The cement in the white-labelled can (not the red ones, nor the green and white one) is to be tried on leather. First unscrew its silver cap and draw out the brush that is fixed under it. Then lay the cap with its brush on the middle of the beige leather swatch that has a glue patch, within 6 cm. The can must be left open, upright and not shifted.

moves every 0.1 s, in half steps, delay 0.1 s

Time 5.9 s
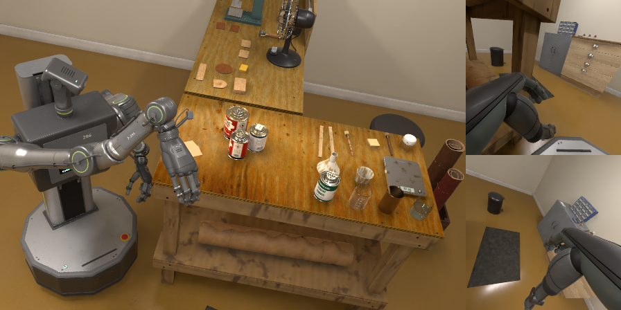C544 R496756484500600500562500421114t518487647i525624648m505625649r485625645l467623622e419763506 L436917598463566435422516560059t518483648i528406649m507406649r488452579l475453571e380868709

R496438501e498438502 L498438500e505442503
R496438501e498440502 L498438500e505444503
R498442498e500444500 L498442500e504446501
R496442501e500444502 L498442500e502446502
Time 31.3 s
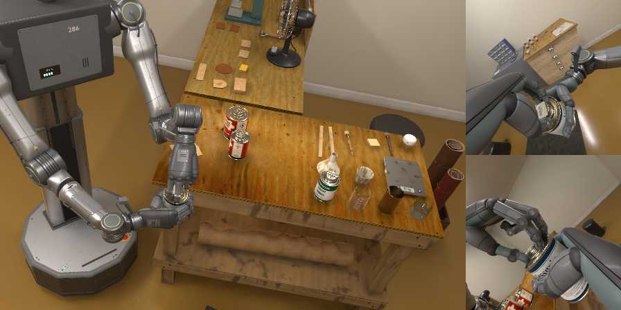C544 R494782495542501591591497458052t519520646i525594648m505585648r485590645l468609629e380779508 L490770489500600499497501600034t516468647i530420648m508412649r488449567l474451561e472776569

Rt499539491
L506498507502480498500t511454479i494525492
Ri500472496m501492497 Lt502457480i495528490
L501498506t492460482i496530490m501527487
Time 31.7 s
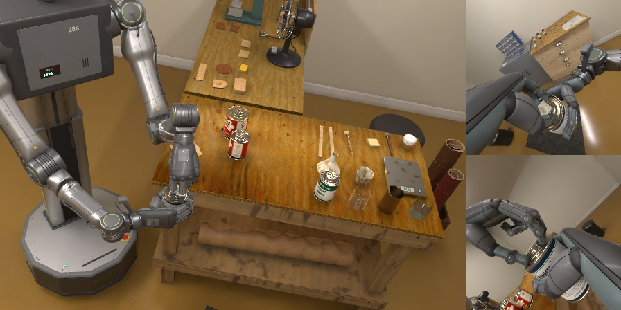C544 R494782495544501590590496457052t518519646i525593648m505585648r485590645l468610629e379780509 L491770489500600500485500599031t535464647i528415649m505417648r488449567l474451561e469777568

Lt488460482
Lt486460482
hold
L497498503t484459481
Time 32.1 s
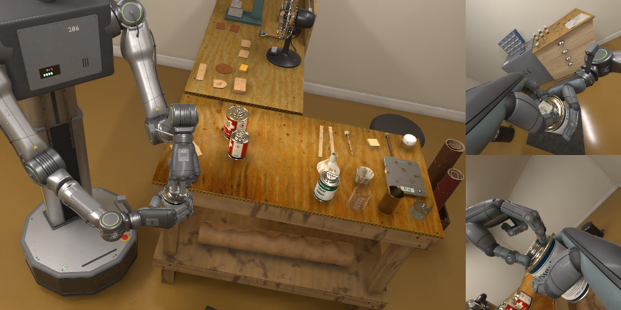C544 R494782495545501589589495455052t518519647i526593648m505585648r485590645l468610628e379781510 L491770489500600499483501598030t537465646i528415649m506418648r488449567l474451561e468777568

L493498497502496500500t483459481
L490498494502494500500
L490498494t485458481i497528491
L493498495500496498500
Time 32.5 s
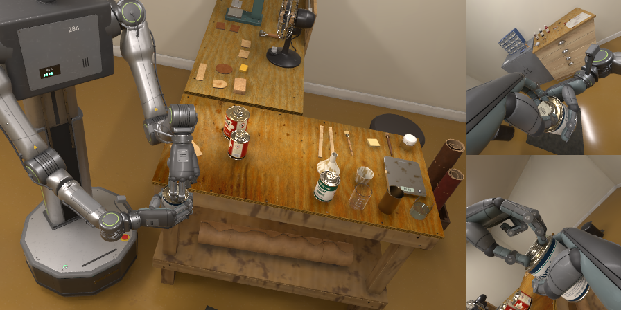C544 R494782495546501589589495454052t518519647i526593648m505585648r485590645l468610628e379781510 L490770488500600500481500598033t529467647i528417649m506417648r488449567l474451561e467777567

Rt502540491i499473496l499497501 Lt491455480i497524492
hold
hold
Ri499474496 Lt499453479i496521493
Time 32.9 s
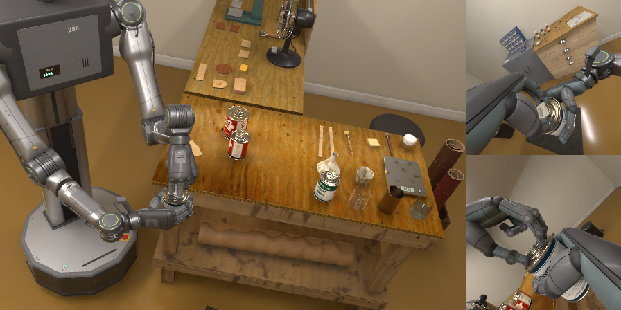C544 R494783494545501589589496455052t518520647i526594648m505585648r485590645l468610628e379781510 L489770487500600500479500598034t519470648i529420648m507415648r488449567l474451561e465777566

hold
R496498501500500500500
hold
Ri499473496
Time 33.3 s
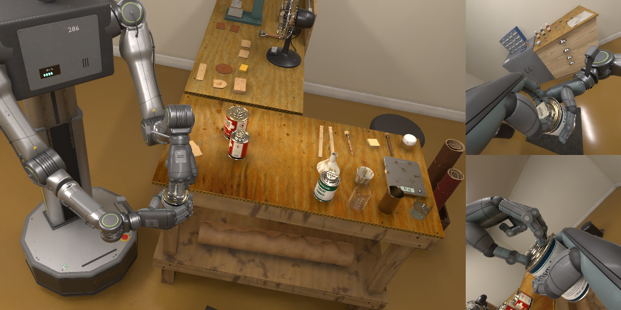C544 R494783494545501589589496455052t518520646i525594648m505585648r485590645l468610628e379781510 L489770487500600500479500598034t518470648i529420649m507415649r488449567l474451561e465777566

L502496502
R497496503500500500500
hold
hold
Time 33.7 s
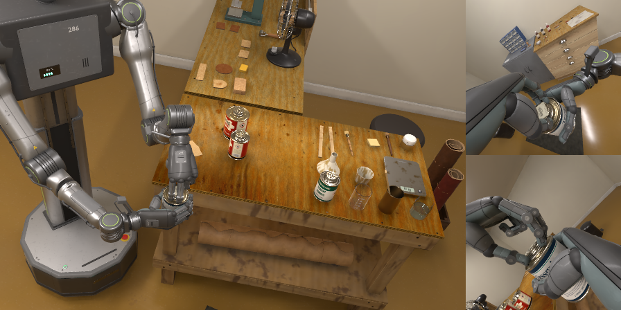C544 R494783494545501589589496455052t518520646i525594648m505585648r485590645l468610628e379780510 L489770487500600500479500598034t518470647i529420649m507415649r488449567l474451561e465777566

hold
Rt503538492i499475497l499497501
Rt501519498i500488499m500496499l499499501
Rt499500500i500499500m500500501l500501500 L500496502
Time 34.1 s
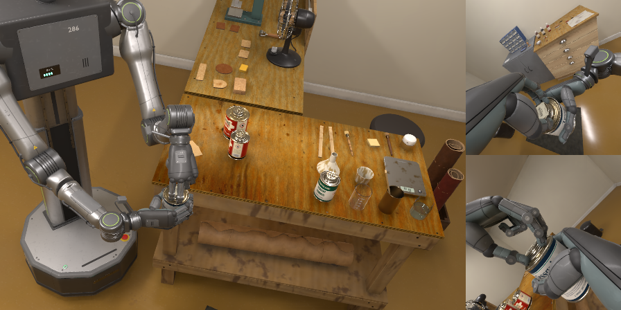C544 R494783494545502589589497455052t518519647i525594648m505585648r485590645l468610629e379780510 L489770487500600500479500598034t518470647i529421648m507415649r488449567l474451561e465777566

Rt499500500i500499500m500501500r500501500
Rt499501500i500499500l501499500
Rt499501500i500499500m500501499r500502500l501500500
Ri501500500m500501500r500503500l500501500
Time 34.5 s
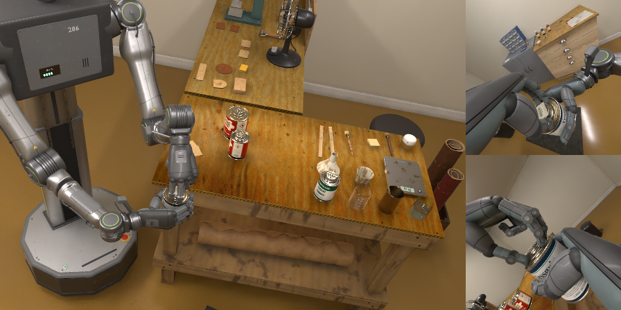C544 R494783494545502589589497455058t518516647i525597648m505587648r485590645l468611628e379780510 L490770487500600500479500598034t517470647i529421648m507415649r488449567l474451561e465777566

Rt500497500i500503500m500506500r500506500l500504499
Rt500491501i500507501m500515500r500512500l499504498 Lt504453479i496519493
Rt500486501i500511501m500522500r500514500l499506497
R497498503t500487501i500514501r500513500l499506497
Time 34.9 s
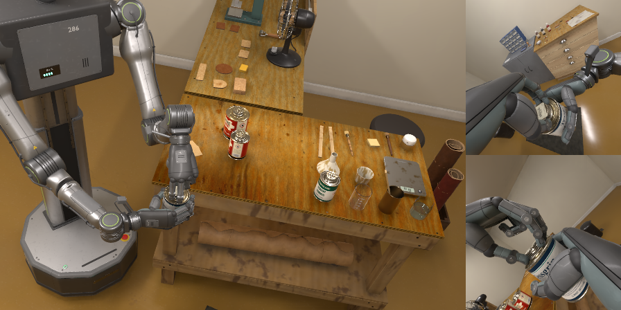C544 R494783494545501589589497455069t518512647i525603648m505595648r485598645l468615626e379780510 L490770487500600500479500598034t513470647i528422648m508415649r488449567l474451561e465777566

Rt500489501i501515500m500511501r500511500l499505497 Lt508452479
Rt500491500i501514499m500508501r500510500l500504498
Rt500495500i500509499l500501500
Rt500499500l500501500
